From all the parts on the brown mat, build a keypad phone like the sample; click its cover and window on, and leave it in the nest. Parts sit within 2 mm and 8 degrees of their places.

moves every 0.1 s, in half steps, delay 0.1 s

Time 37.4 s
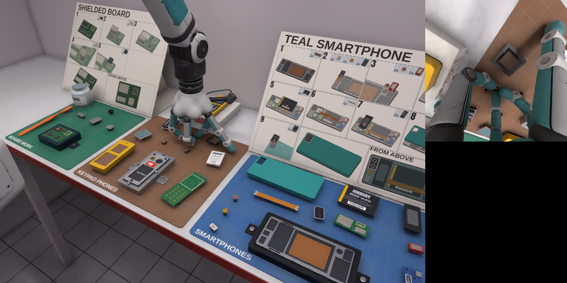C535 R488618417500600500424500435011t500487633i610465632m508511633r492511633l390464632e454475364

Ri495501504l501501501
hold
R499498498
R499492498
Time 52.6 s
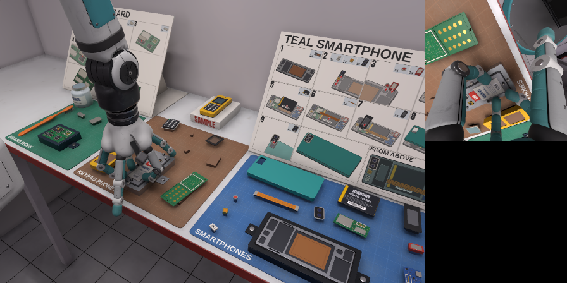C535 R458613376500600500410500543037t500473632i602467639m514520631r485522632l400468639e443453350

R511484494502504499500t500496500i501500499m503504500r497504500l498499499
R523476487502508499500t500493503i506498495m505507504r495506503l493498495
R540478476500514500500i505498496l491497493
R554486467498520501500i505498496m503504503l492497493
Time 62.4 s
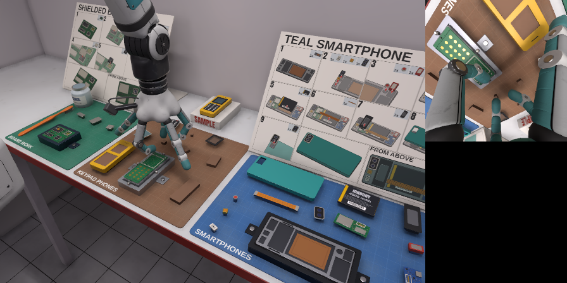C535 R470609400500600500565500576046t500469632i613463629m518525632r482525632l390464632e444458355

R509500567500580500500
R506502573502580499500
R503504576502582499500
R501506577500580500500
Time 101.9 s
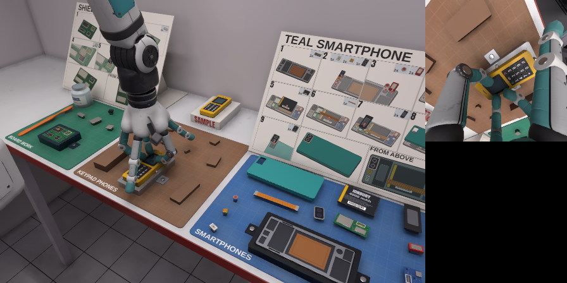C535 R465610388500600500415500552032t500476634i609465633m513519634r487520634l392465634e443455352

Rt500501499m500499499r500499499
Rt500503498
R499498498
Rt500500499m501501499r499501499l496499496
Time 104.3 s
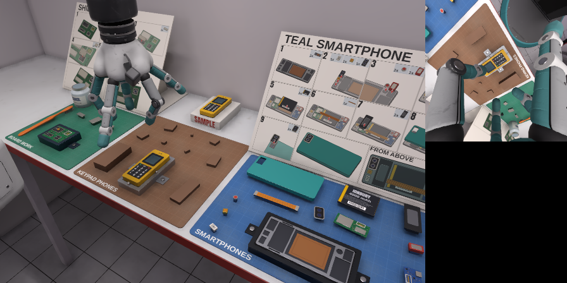C535 R461577381500600500415500552066t500459643i609465633m524533643r476533643l387464629e428436325

hold
hold
hold
hold
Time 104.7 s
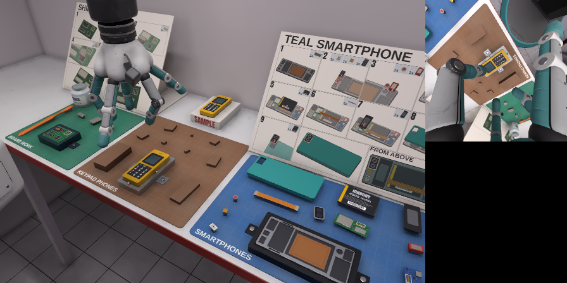C535 R461577381500600500415500552066t500459643i609465633m524533643r476533643l387464629e428436325

hold
hold
hold
hold
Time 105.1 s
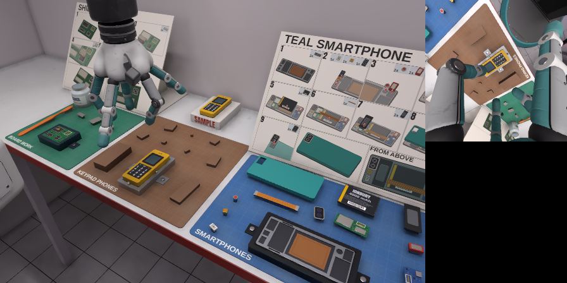C535 R461577381500600500415500552066t500459643i609465633m524533643r476533643l387464629e428436325

done
